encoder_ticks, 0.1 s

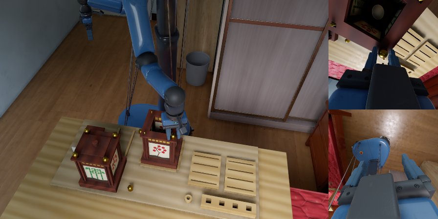R joints 2 -19 128 0 -109 -2, 310 -225 984, 1 0 -100, 0 -100 0, 94. L joints 99 19 90 0 -109 167, 6 675 1003, 1 0 -100, -100 6 -1, 31. Torso joints 827. Base. Camera 202 1395 1940, -15 -67 -72, -98 22 0
2075,1833,3510,2047,804,2020,94,3179,2264,3069,2052,810,3950,31,827,0,0,2048

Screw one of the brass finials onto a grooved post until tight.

2075,1833,3510,2047,804,2020,94,3178,2264,3068,2052,811,3978,0,827,0,0,2048
